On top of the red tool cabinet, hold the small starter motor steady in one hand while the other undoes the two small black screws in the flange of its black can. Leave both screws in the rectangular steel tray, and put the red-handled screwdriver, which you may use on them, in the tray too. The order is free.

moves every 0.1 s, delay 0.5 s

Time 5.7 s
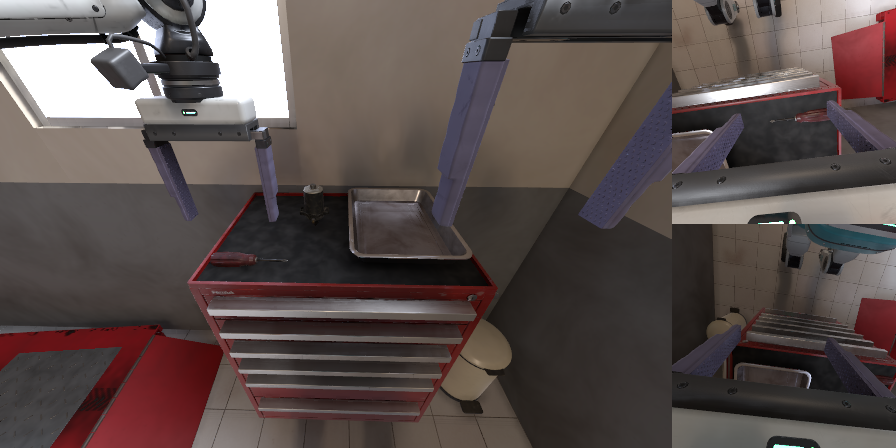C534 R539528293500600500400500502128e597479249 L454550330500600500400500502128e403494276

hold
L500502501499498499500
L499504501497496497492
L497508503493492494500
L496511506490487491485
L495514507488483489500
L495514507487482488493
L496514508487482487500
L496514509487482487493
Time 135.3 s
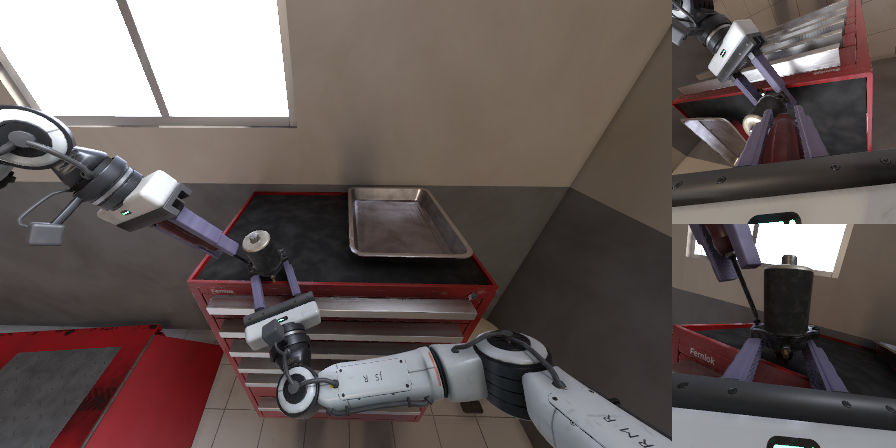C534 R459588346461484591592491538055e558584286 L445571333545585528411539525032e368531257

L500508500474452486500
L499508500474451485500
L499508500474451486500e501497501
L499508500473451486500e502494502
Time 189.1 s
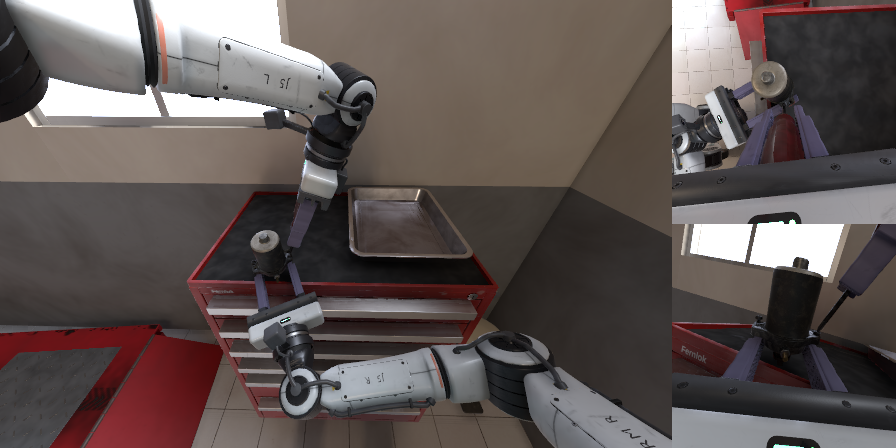C534 R461588347463482591593488535055e559584286 L476568340464593509508493599032e445493285

L501500500481548505500e499503501
L501500500482548505500
L501500500481549505500
L500501500481549505500
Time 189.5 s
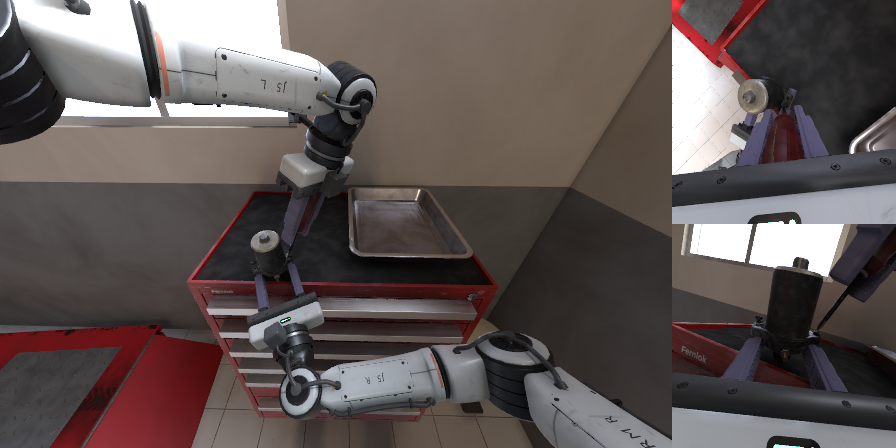C534 R461588347463482591593488535055e559584286 L477568340464593509571521567032e443497288

L500501499481548505500e497504503
L501500499481548505500
L501500499481548505500
L500500499481548505500
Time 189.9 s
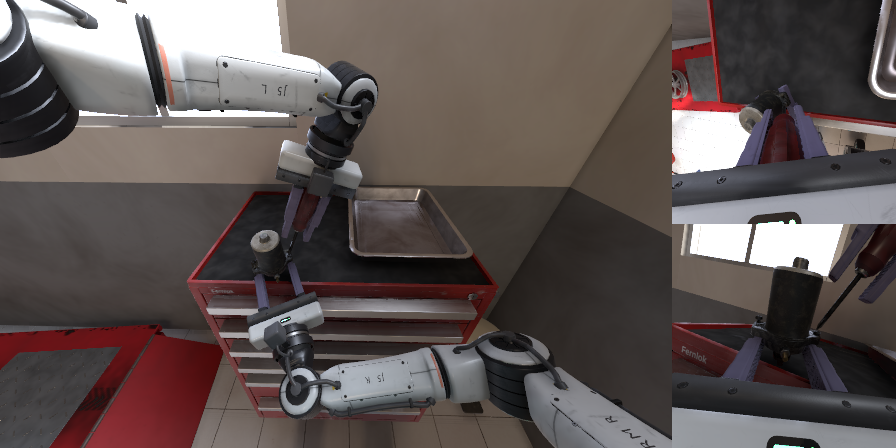C534 R461588347463482591593488535055e559584286 L477567341464593510593537495032e442499289

L500500499481549505500
L500500499480549505500
L500500499480548505500
L500499499481548505500e499502501
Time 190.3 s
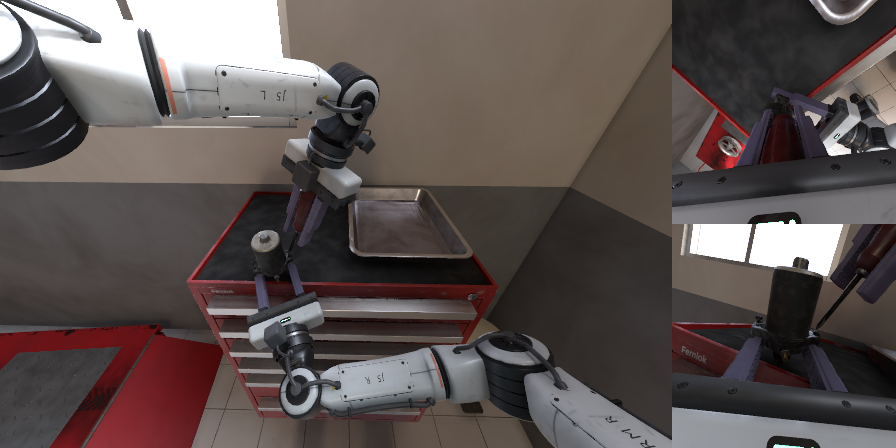C534 R461588347463482591593488535055e559584286 L477568341463593510559531425032e440502291

L499499499481549505500
L499499500481549505500
L499500500481548505500
L500500499481548505500e500497498
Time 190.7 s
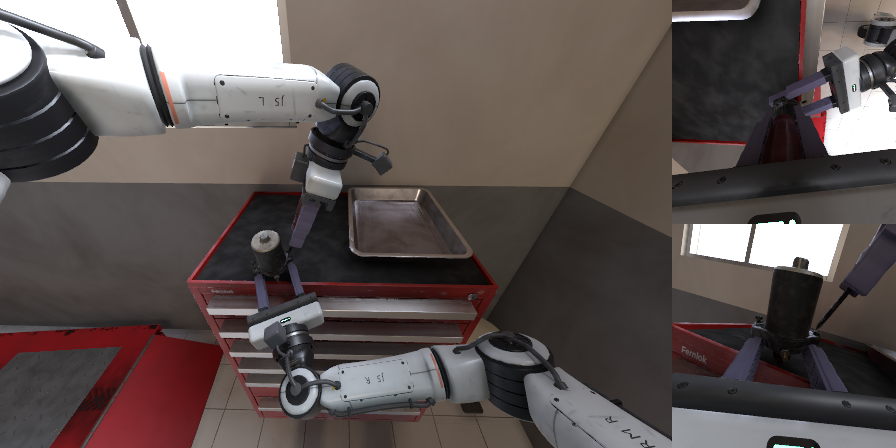C534 R461588347463482591593488535055e559584286 L477568340464593509489506401032e439505293

L499500499481548505500
L499499500481549505500e499499499
L499500501481549505500
L499500501483545505500
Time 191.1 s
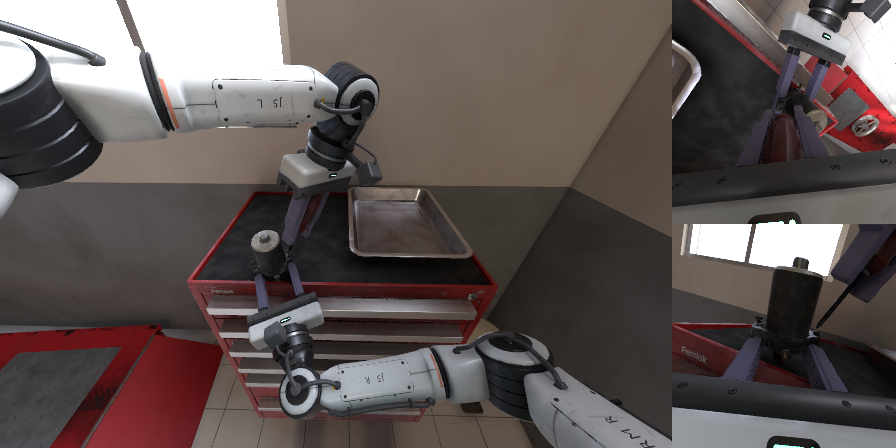C534 R461588347463482591593488535055e559584286 L477568340464593509426478436032e438506293

L499500500489528503500
hold
hold
L500500500500500500500
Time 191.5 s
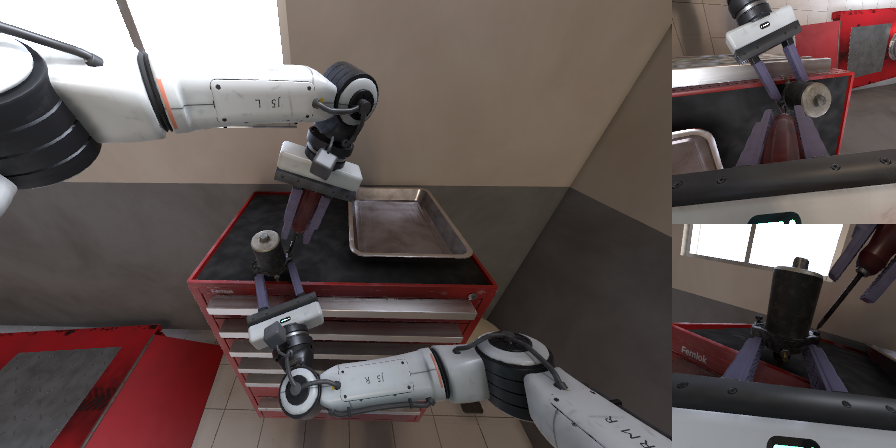C534 R461588347463482591593488535055e559584286 L477568340464593509408463510032e438505293

L501500500500499500500
L501500500502495499500
L501501500504490499500
L500501500503492499500
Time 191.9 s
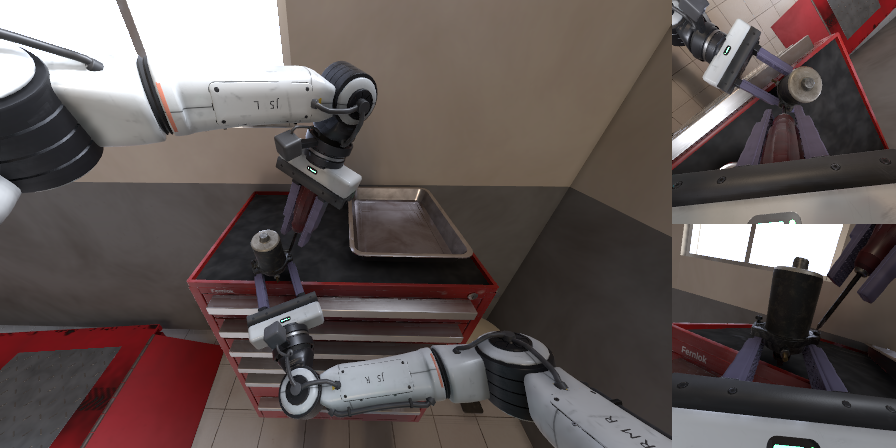C534 R461588347463482591593488535055e559584286 L477568340464593510419463545032e437506294

L500503501
R500498500501500499500 L500506501
R500495500502500498500 L500508500500499499500
L500508500503492498500
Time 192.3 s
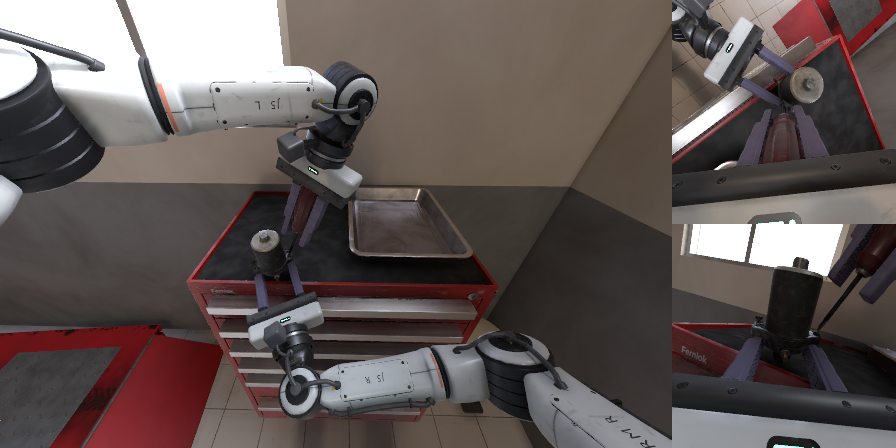C534 R461588347463482591593488535055e559584286 L477568340464593510415463538032e438506294

R500494500502501498500 L500508500506482496500
L500508500512467495500
L500508501517454494500e500497499
L501508501519449493500e501495498
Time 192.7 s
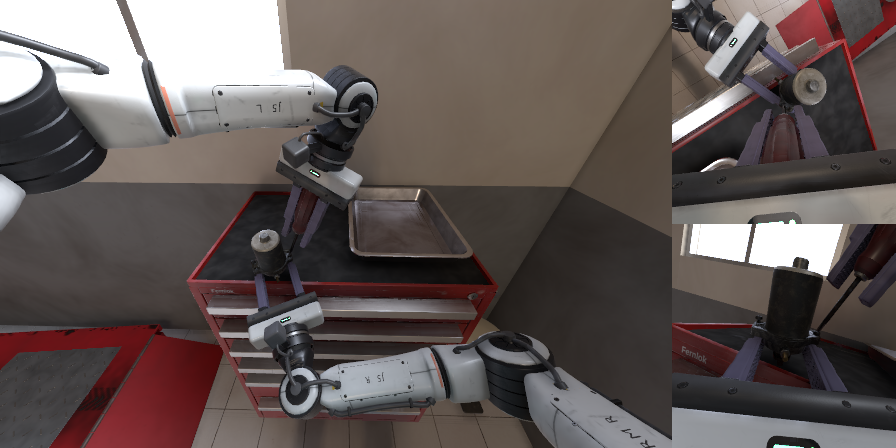C534 R461588347463482591593489535055e559584286 L477569340463593510414462534032e438507294

L500508501519449493500
L500508501519449493500
L500508501519448494500
L500508501520448494500
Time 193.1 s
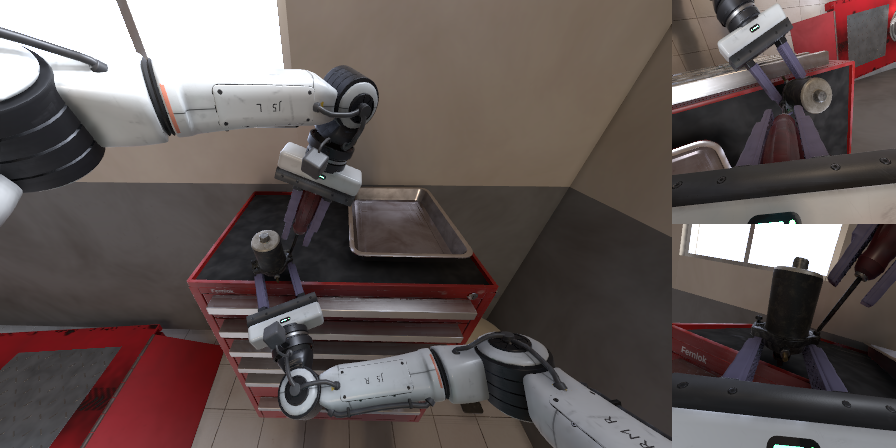C534 R461588347464482592593489535055e559584286 L477569340464593509408465485032e438505293

L500508501520448493500
L499507502519448493500e501495497
L499508502519448493500
L499508501520448494500
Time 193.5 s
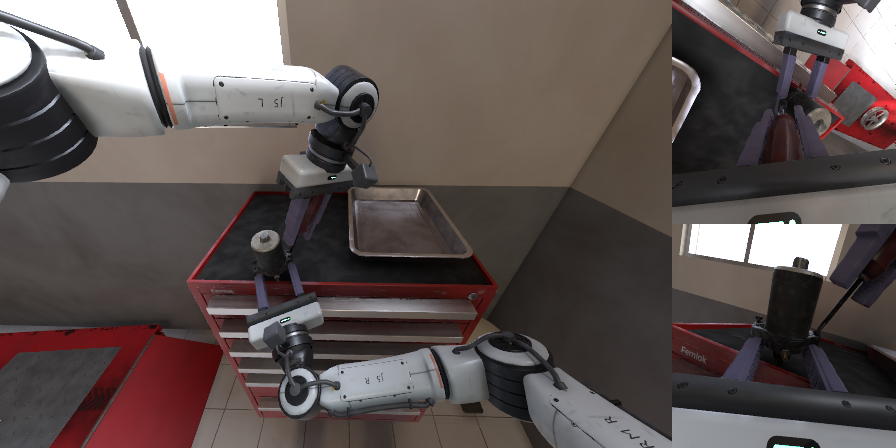C534 R461588347464482592593488534055e559584286 L478569340464593509446487417032e440503292

L499508501520449494500
L499507501520449493500
L499507501520448493500e502494496
L499508500520448494500e504493495
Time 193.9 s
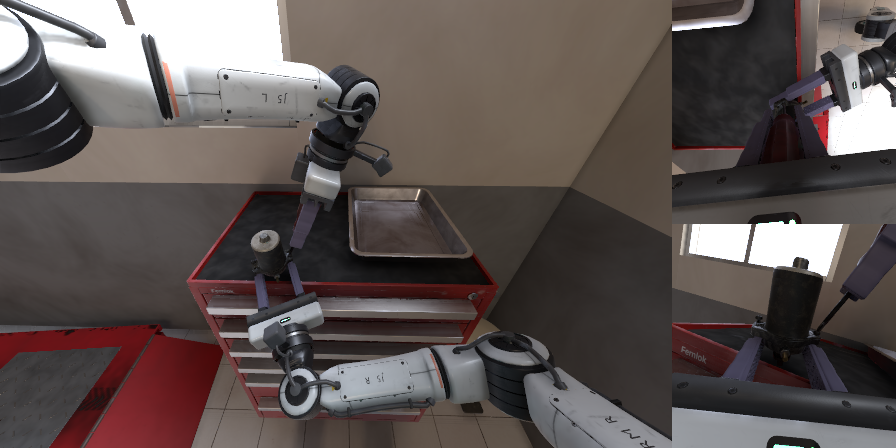C534 R461587347464482591593488535055e559584286 L478569340464593509522517404032e442500290

L499508500519448494500e503494496
L498508500519448493500e502494496
L498508500520448493500e500496497
L499508499520449494500e497500500
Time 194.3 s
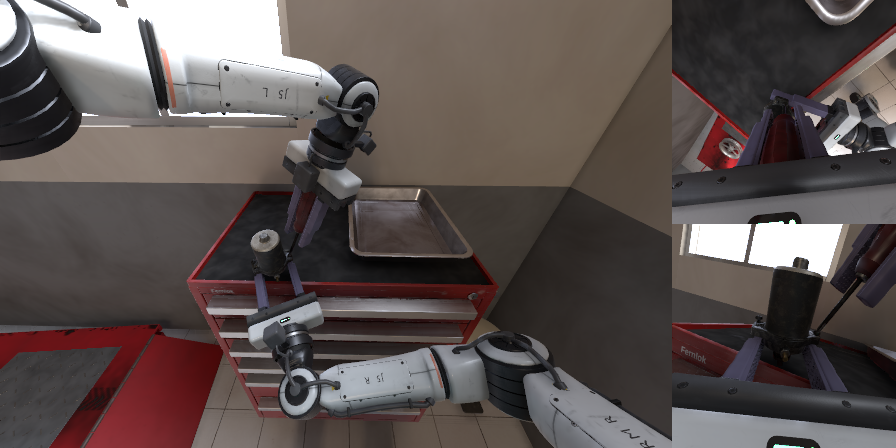C534 R461587347464482591593488534055e559584286 L478568341464593509582536456032e443497288

L499508499519449494500e498500500
L499508499519448493500e496501502
L499508498520448494500e497500501
L499508498520448494500e501497498
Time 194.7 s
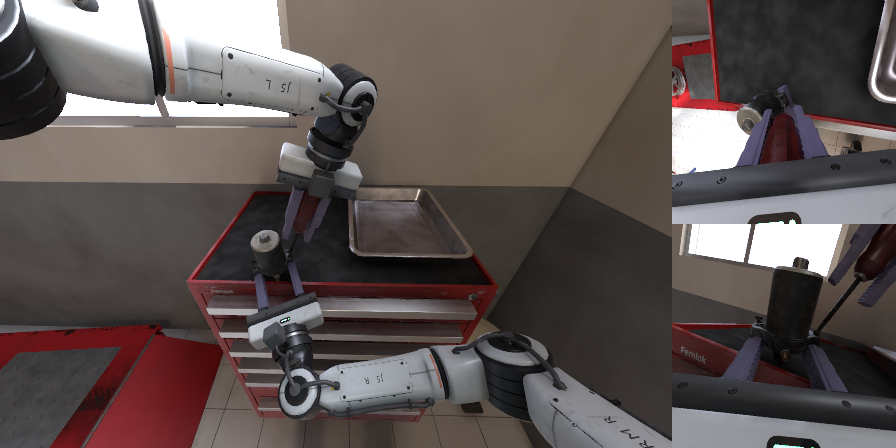C534 R461588347464482592593488534055e559584286 L477568341464593509588530538032e445494286

R500495499 L500507498518452494500e504495495
R500498499501499499500 L500503499511470496500
R499501499500499499500 L500499499
R500503500499500499500 L500498500497507500500
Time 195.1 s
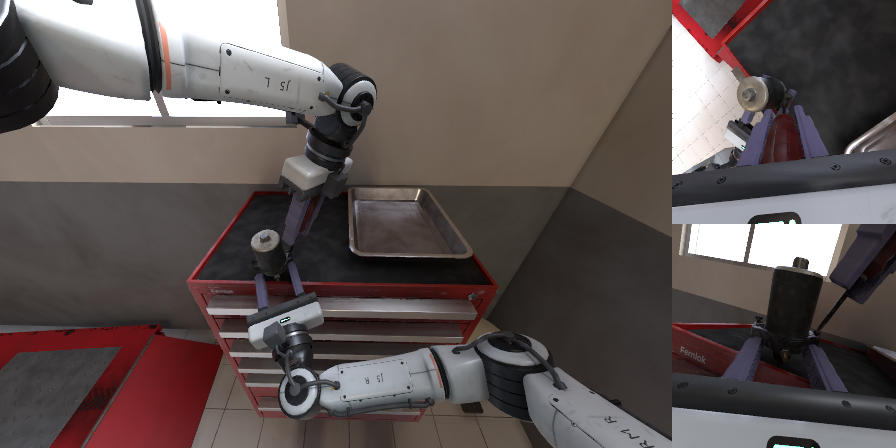C534 R461588347464482592593488534055e559584286 L477568341464593510534504594032e445494285

L500498500493519501500
L501498500487533503500
R500502499 L500498500483545505500
L501499501481549505500
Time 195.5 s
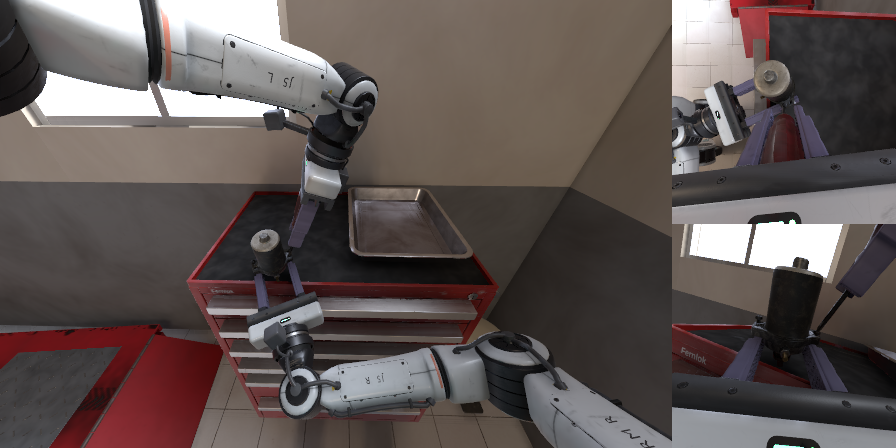C534 R461587347463481591593488535055e559584286 L477568340463593509489486598032e447492283

L501500501481550505500
L501500501481550505500
L500500500481550505500
L501500500480551505500e498505504
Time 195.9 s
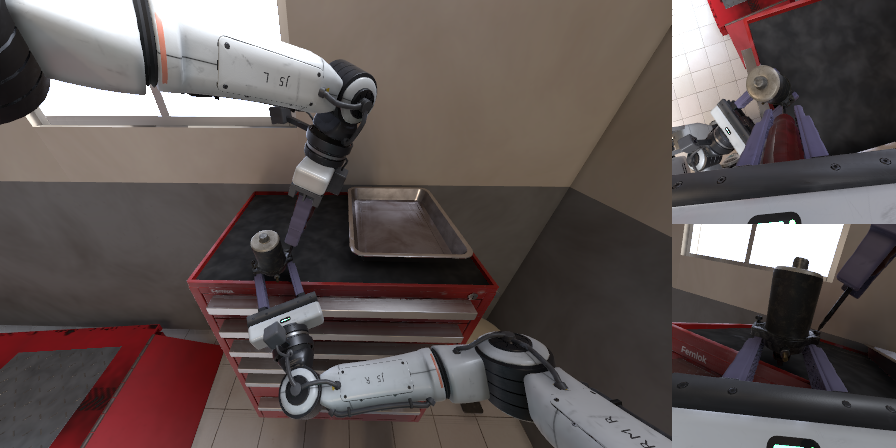C534 R461588347464482591593488535055e559584286 L477567340464593509536504593032e445494285

L501500500480551506500e501502501
L502500500481550505500
L501500499481550505500
L500500499480551505500
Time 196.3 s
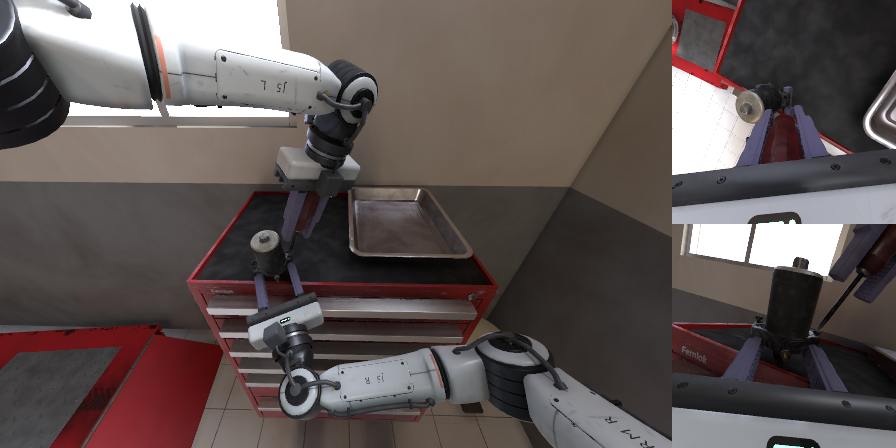C534 R461588347464482591593488535055e559584286 L477567341464593510587530538032e442497288

L500500499480551505500
L501500499480550505500
L501500499480550505500e500504502
L500500500481550505500
